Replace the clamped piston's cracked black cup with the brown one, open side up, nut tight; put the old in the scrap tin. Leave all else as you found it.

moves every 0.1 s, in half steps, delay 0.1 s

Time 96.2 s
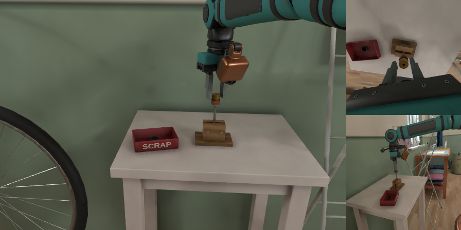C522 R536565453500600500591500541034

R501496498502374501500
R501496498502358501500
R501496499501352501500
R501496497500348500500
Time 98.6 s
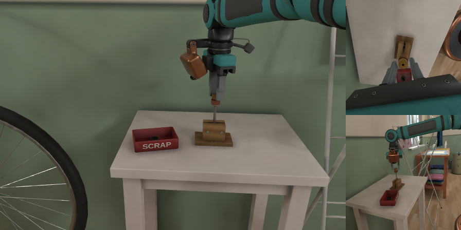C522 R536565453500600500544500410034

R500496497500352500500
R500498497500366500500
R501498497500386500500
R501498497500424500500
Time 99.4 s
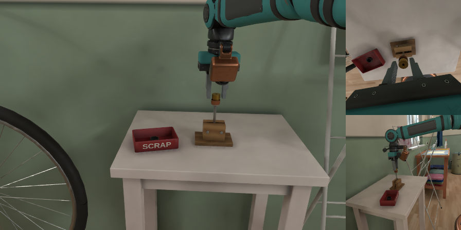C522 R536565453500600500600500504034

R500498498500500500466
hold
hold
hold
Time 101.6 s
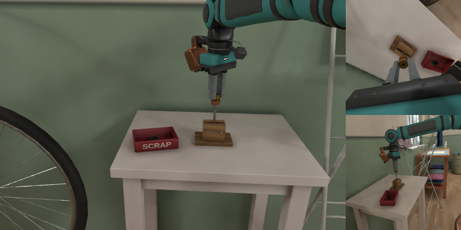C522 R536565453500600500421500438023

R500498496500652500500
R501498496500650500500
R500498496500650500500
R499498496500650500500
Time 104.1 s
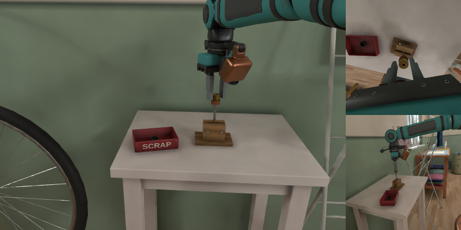C522 R536565453500600500582500558033

R501496498502364501500
R501496499501358501500
R501496497501358502500
R501496497500356500500
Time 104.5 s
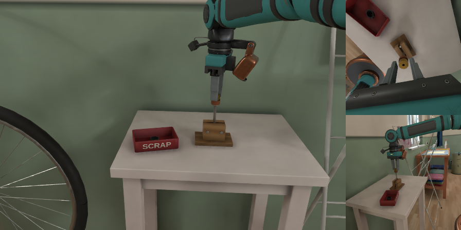C522 R536565453500600500520500598033

R500498498500356500500
R500498498500356500500
R501498496502356500500
R502496496502356501500
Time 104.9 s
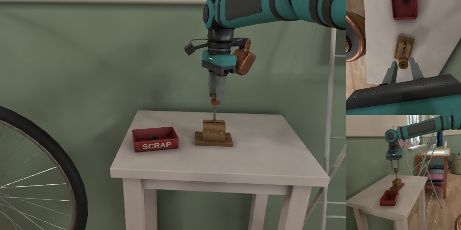C522 R536565453500600499444501583033

R502496497502356501500
R500496497500356500500
R501498497500356500500
R501498497500356500500
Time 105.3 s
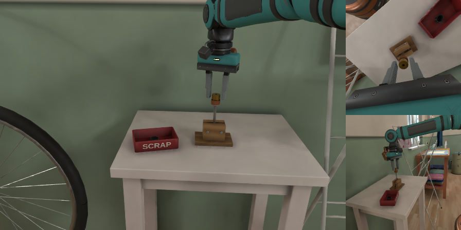C522 R536565453500600499404500527033

R502498498500356502500
R502496498500356502500
R500496498500356502500
R501496498500356500500
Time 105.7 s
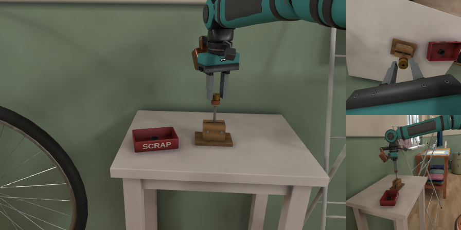C522 R536565453500600499413500450033

R500498497500356500500
R500498497500356500500
R501496497500356500500
R501496497501356502500
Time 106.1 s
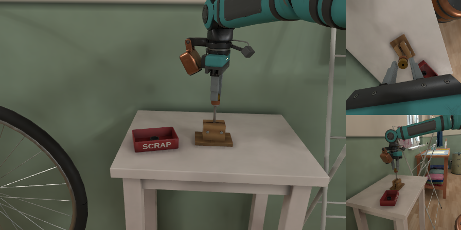C522 R536565453501600500475500403033

R502496498500356502500
R502498498500356500500
R500498498500356500500
R501498498500358500500
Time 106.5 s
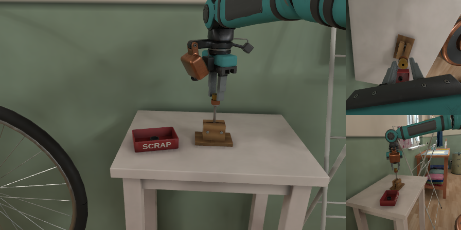C522 R536565453500600500551500414033

R500496497500370500500
R500496497500390500500
R501496497500426500500
hold
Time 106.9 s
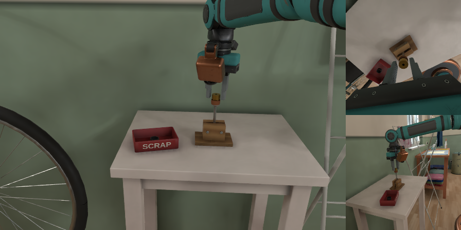C522 R536565453500600500596500472033

hold
hold
hold
R502496498500500500467
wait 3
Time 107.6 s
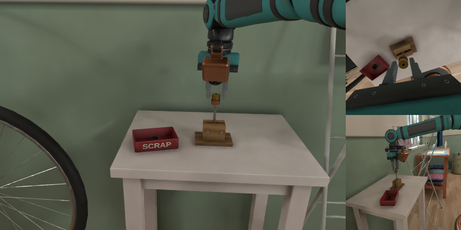C522 R536565453500600500598500478033

hold
hold
hold
hold
R501498496500530500500
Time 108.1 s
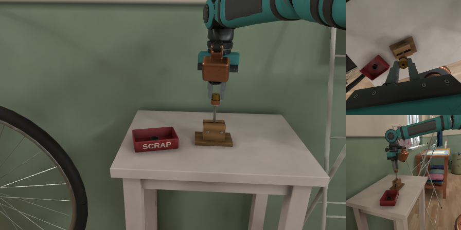C522 R536565453500600500598500478023

R501498496500562500500
R501498496500598500500
R501498497500622500500
R501498497500638500500
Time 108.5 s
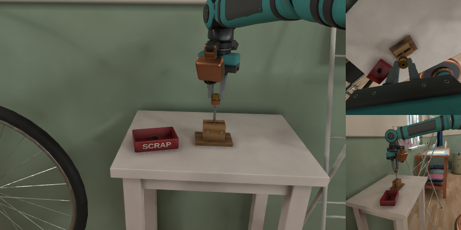C522 R536565453500600500589500454023

R500498497500644500500
R501498496500646500500
R500498496500646500500
R501498496500646500500
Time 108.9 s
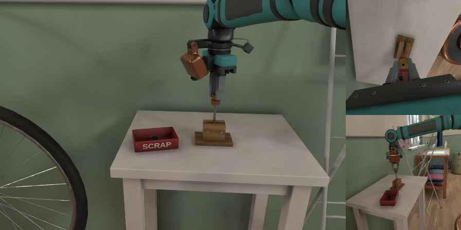C522 R536565453500600500531500405023

R500498496500646500500
R502498496500646500500
R501498496500646500500
R500498496500646500500
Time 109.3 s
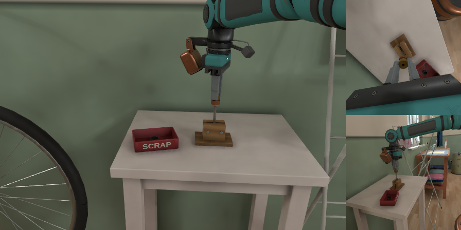C522 R536565453500600500453500412023

R502498496499646498500
R501498496498646499500
R500498496500642500500
R501498496500630500500
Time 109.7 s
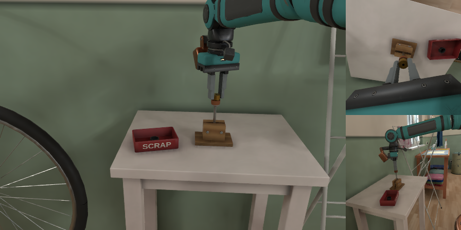C522 R536565453500600500404500473023

R500498496500612500500
R500498496500584500500
R501496498500484500500
hold
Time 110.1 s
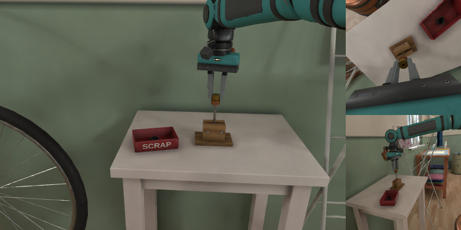C522 R536565453500600500407500536023

hold
hold
hold
R502496498500514500500
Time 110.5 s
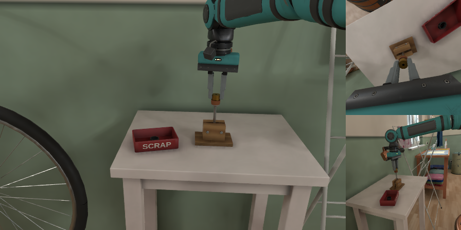C522 R536565453500600500402500521022

R502496498500536500500
R502496498500556500500
R501498498500570500500
R501498497502576499500
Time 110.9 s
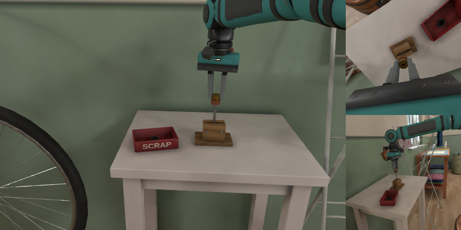C522 R536565453500600500406500535023

R501498497502572499500
R501498497500554500500
R501496497500532500500
hold
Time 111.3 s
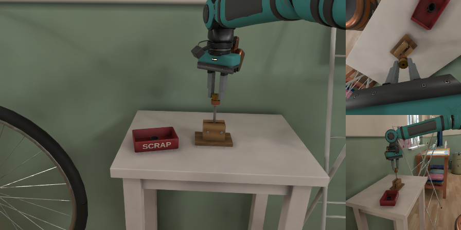C522 R536565453500600500423500564023

hold
hold
hold
R500496497500502500537
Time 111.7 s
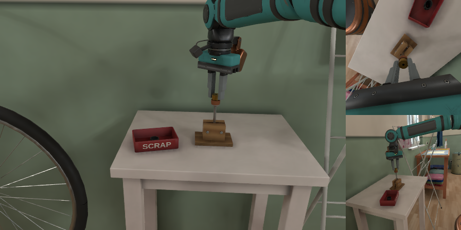C522 R536565453500600500425500567023

hold
hold
hold
R500488497
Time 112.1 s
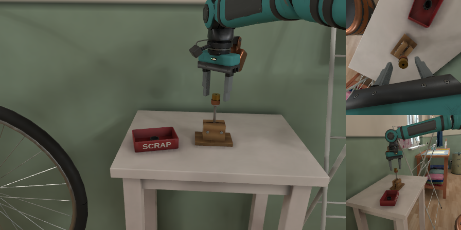C522 R536565453500600500426500567060

R500468497
R500442497
R501420499
R503412497
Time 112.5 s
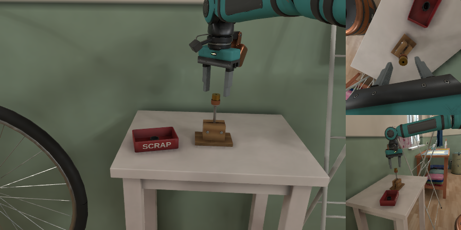C522 R536558453500600500426500567060

R503422497
R500442497
R500466497
hold
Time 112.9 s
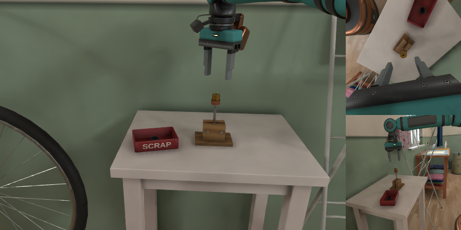C522 R536549453500600500426500567060

hold
hold
hold
hold
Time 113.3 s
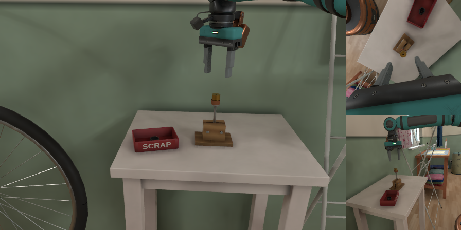C522 R536548453500600500426500567060

hold
hold
hold
hold
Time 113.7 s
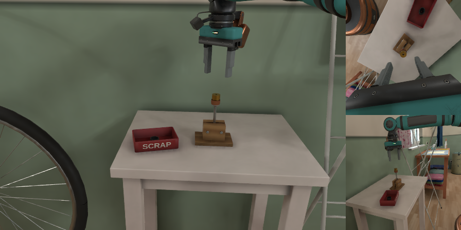C522 R536548453500600500426500567060

hold
hold
hold
hold
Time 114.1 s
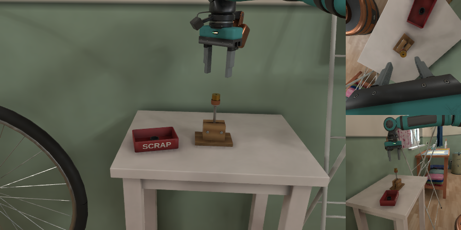C522 R536548453500600500426500567060

done
